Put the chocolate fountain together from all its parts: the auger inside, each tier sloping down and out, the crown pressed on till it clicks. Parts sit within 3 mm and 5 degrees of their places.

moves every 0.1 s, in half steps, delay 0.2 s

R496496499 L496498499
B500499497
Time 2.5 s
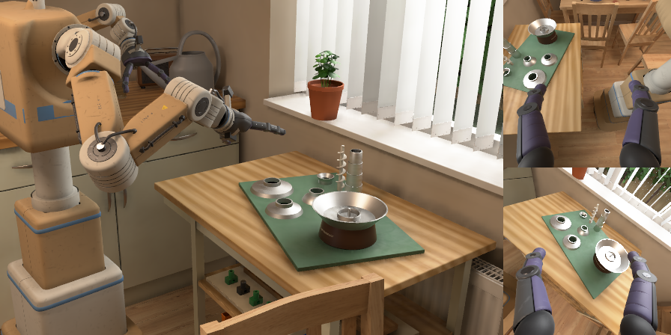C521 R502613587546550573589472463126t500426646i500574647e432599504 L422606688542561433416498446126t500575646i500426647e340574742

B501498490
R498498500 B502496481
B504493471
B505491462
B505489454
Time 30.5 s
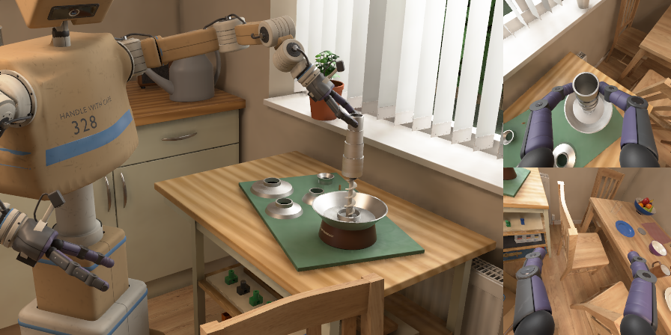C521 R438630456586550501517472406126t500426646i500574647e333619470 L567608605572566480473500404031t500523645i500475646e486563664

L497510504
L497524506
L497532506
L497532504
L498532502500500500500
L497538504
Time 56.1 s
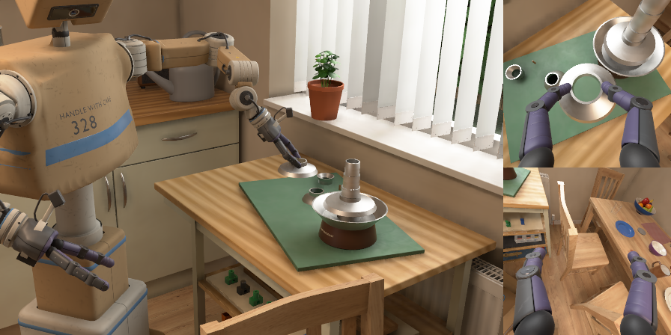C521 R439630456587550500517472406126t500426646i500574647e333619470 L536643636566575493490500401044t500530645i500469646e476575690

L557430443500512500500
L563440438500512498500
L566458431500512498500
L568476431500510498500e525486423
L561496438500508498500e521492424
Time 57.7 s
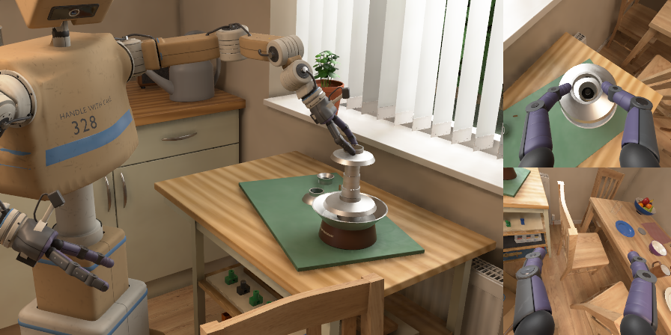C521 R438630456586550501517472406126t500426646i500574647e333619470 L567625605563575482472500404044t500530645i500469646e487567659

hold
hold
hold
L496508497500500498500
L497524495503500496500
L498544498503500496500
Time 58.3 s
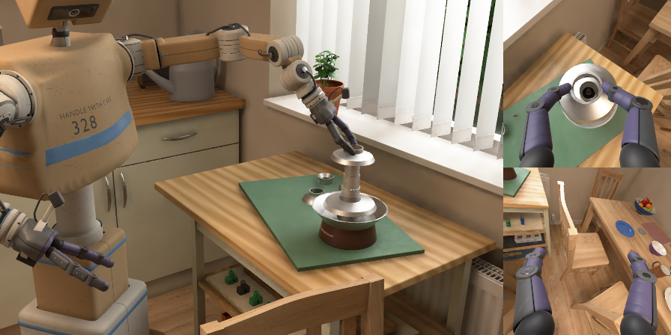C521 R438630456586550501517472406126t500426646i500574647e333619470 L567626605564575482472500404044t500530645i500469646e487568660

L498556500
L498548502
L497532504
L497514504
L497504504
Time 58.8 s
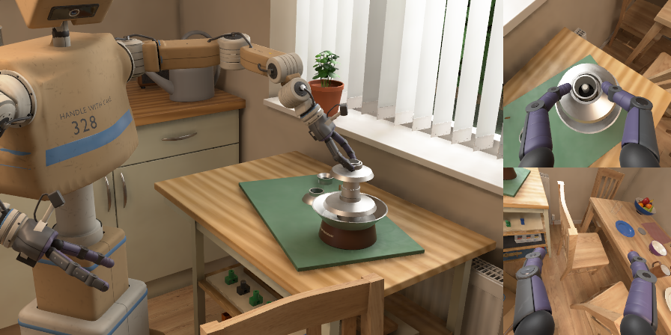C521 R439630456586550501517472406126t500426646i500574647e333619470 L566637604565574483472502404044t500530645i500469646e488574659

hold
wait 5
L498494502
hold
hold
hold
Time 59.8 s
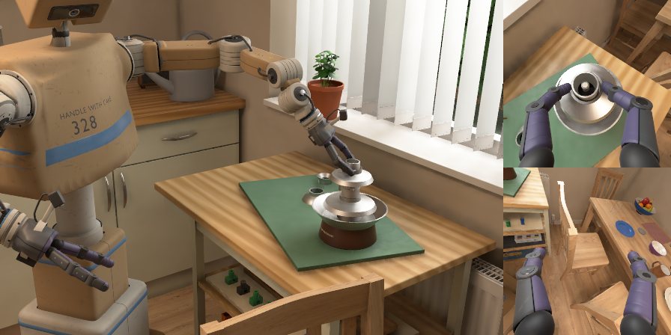C521 R438630456586550501517472406126t500426646i500574647e333619470 L566639604565574483472502404044t500530645i500469646e488575659

L499500504
L499504506
L499506506498500500500
L497506504
L498508502
L498508502
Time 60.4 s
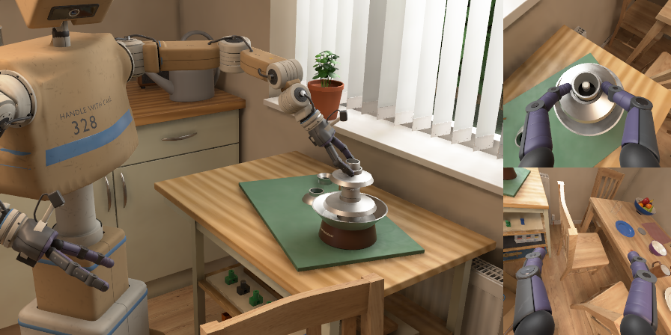C521 R438630456586550501517472406126t500426646i500574647e333619470 L567640605565574483473502404044t500530645i500469646e488576660

L498508502
L498508502
L498508502
L497506504
L497506504
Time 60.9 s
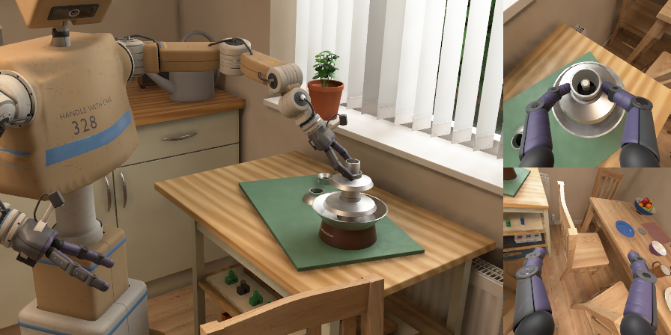C521 R438630456586550501517472406126t500426646i500574647e333619470 L567643605565574483472502404044t500530645i500469646e488577659

L498508502
L498508502
L498508502
L497508504
L497506504
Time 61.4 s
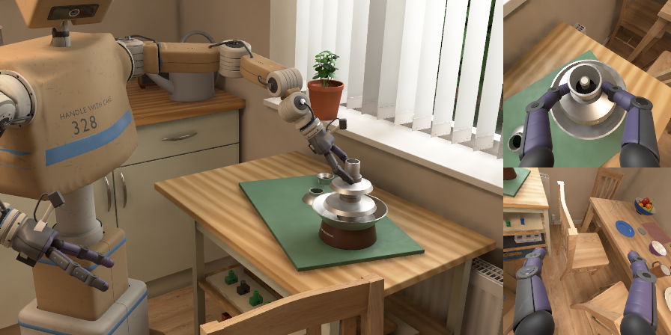C521 R438630456586550501517472406126t500426646i500574647e333619470 L567646605565574483472501404044t500530645i500469646e488579659

L497506504
L498508502
L498508502
L498506502
L498504502
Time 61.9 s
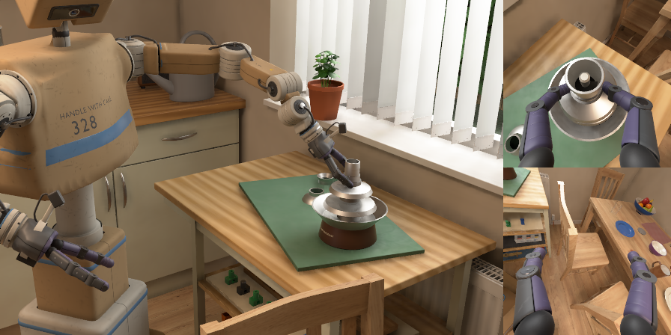C521 R438630456586550501517472406126t500426646i500574647e333619470 L567649605565574483472501404044t500530645i500469646e488580659

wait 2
Lt500483495i500525492
Lt500501500i500501500
Lt500502500i500498500
Lt500504500i500497500
Lt500508500i500494500
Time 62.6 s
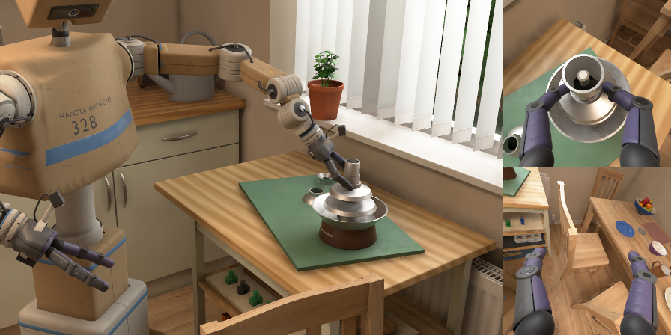C521 R438630456586550501517472406126t500426646i500574647e333619470 L567650605565574483472502404047t500531645i500467646e488581659

Lt500508500i500493500
Lt500505501i500496501
hold
hold
hold
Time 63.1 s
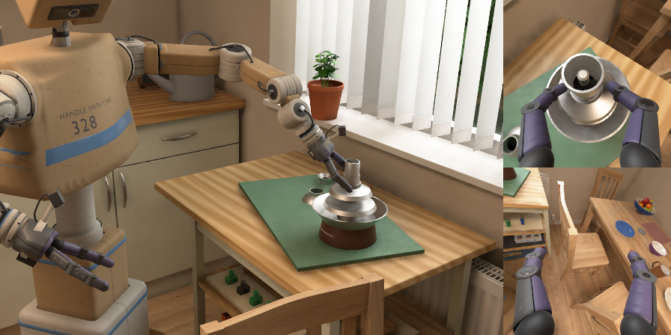C521 R438630456586550501517472406126t500426646i500574647e333619470 L567650605565574483472502404063t500540646i500460647e488581659

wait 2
L478490511500498500500t500501500i500499500
L456484524500494500500t500499500i500501500
L441486548500488500500
L432494567500484498500t500499500
L437504586498480498500
L450514596498478500500
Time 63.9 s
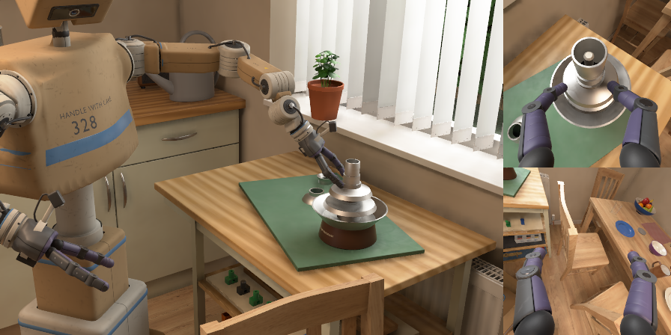C521 R438630456587550501517472406126t500426646i500574647e333619470 L557648611566574487478502402062t500539646i500461647e485579670

L464524600500476500500
L471534603500476498500
L477542602500474498500
L480546598500474498500
L484552595500476498500
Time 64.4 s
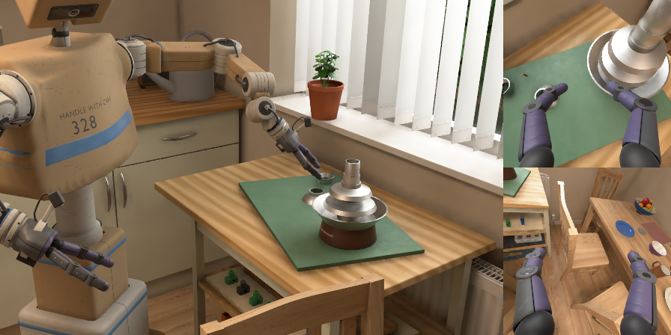C521 R438630456587550501517472406126t500426646i500574647e333619470 L546654637569572500499501400061t500539646i500461647e478583687

L487556591498480498500
L489554575498484498500
L491550561500488498500
L494536544500492498500
L494522525
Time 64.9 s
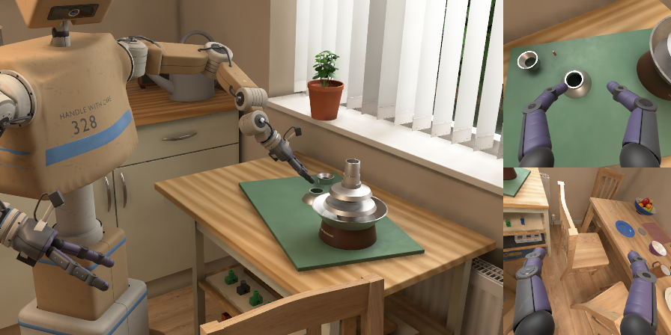C521 R438630456586550501517472406126t500426646i500574647e333619470 L543669660569571513518500402061t500539646i500461647e471588696

L496510512
hold
hold
hold
hold
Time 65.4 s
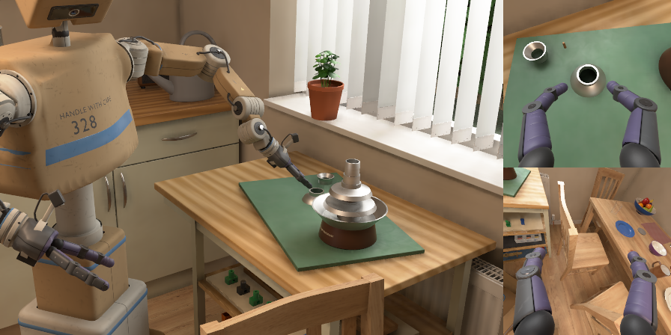C521 R439630456586550501517472406126t500426646i500574647e333619470 L542673665569571514520500402061t500539646i500461647e470589697

hold
hold
L498498498
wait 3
L512514504
L527528506
L533534509
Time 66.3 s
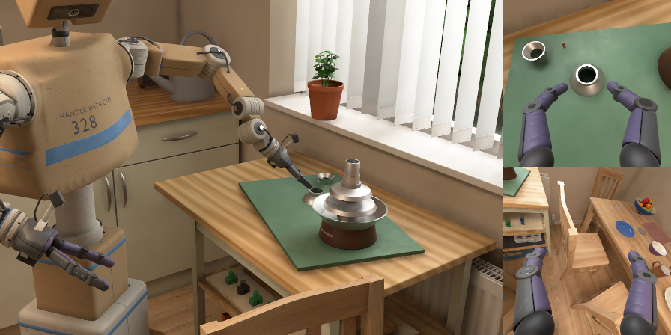C521 R438630456587550501517472406126t500426646i500574647e333619470 L543675665569571514520500402061t500539646i500461647e470590696

L531532508t500495500i500505500
L525526508
L518518505t500495500i500505500
L508508501t500495500i500505500
Lt500494500i500506500
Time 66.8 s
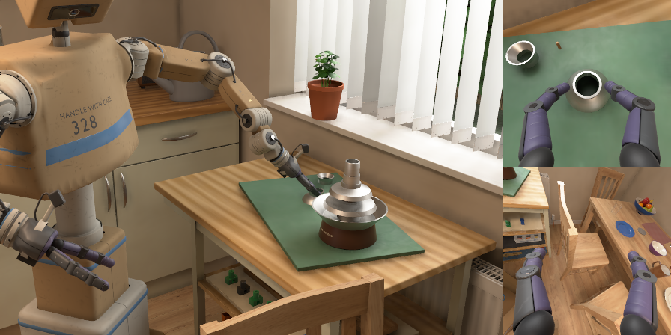C521 R439630456586550500517472406126t500426646i500574647e333619470 L551683666569571514520500402052t500535646i500466647e474595690

Lt500494500i500506500
Lt500494500i500506500
Lt500493498i500510497
Lt500481494i500528490
Lt500470487i500543479
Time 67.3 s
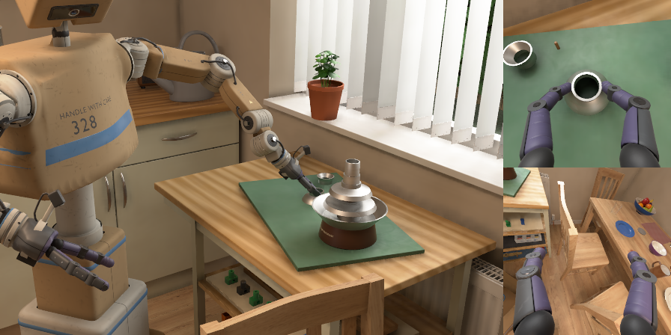C521 R438630456586550501517472406126t500426646i500574647e333619470 L552684666569571514520500402043t500529647i500470647e474595689

Lt500468485i500546476
Lt500467486i500547476
L498498502t500468486
Lt500469486
hold
hold
L497500504
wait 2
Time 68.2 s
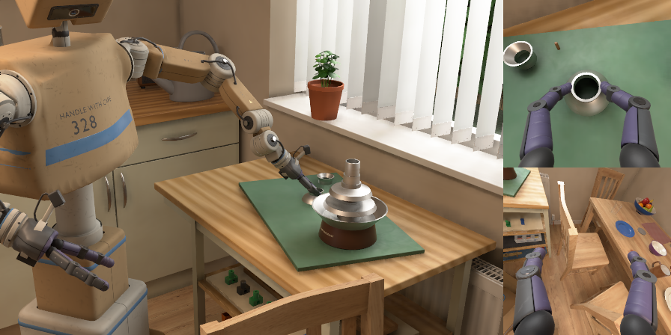C521 R438630456586550501517472406126t500426646i500574647e333619470 L552683667569571514520500402039t500527645i500471646e474595690

hold
L501484494
L503466482500502500500
L506440473500506500500
L507420465500510500500
L508406459500512500500
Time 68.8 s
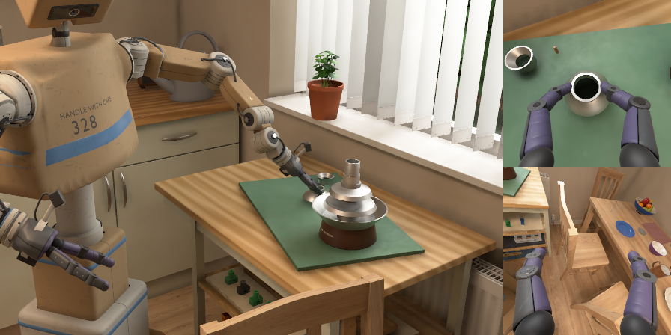C521 R439630456586550500517472406126t500426646i500574647e333619470 L552677663569571513518500402039t500527645i500471646e474592690

L510400457500514500500e508452501
L510400455500518500500
L511398451500520500500
L512402447502520500500
L514406443502518500500
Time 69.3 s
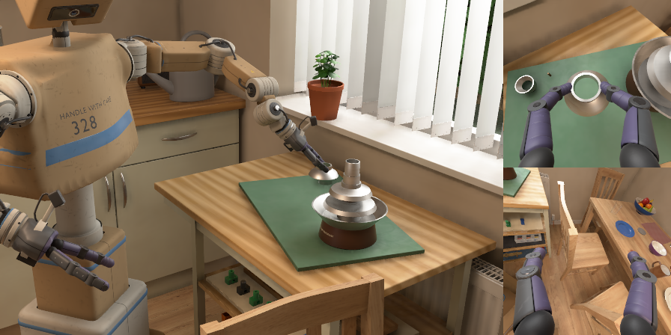C521 R439630456586550500517472406126t500426646i500574647e333619470 L555654652571570504505500400039t500527645i500471646e475583692

L515408437500518500500
L516414432500520500500
L517426424502520500500
L518436416502518500500
L519454410500516500500
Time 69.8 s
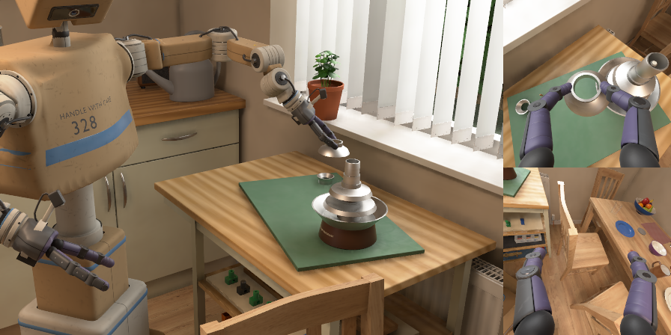C521 R438630456587550500517472406126t500426646i500574647e333619470 L560629633570570490485502401039t500527645i500471646e480571684

L521472406500514500500
L518492414500512500500
L515506425500510500500
L509512449
L504510470498502498500
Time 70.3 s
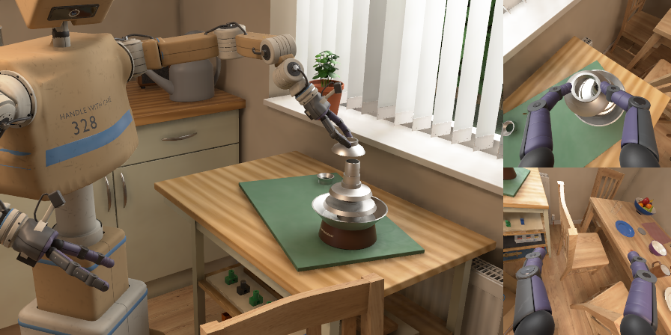C521 R439630456586550500517472406126t500426646i500574647e333619470 L566624609568571482473502404039t500527645i500471646e486568666

L502502488498502498500
hold
hold
L497498504
hold
hold
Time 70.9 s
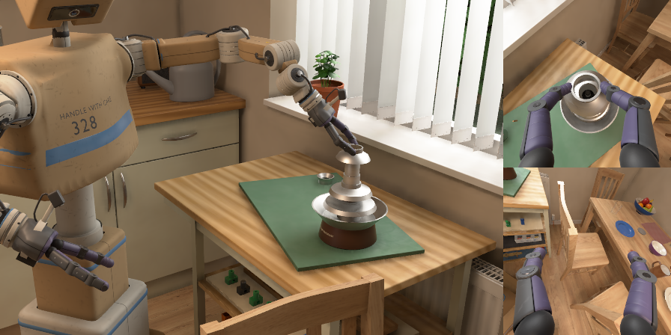C521 R438630456586550501517472406126t500426646i500574647e333619470 L567626605568571481472502404039t500527645i500471646e487569662

L496506501501500496500
L494516499501500494500
L496520501
L498520502
L497510504
L497504504
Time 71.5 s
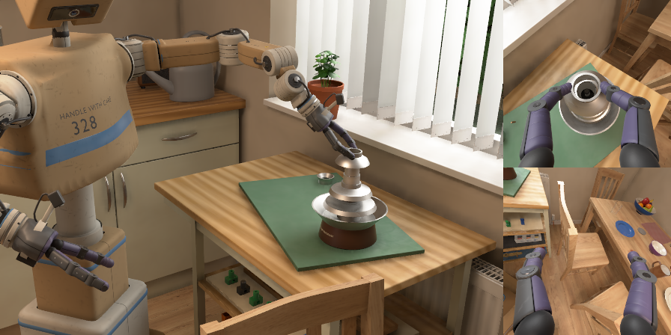C521 R438630456586550501517472406126t500426646i500574647e333619470 L566630605570569482472503404039t500527645i500471646e487572663

hold
hold
L498496502
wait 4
L498496502
hold
hold
hold
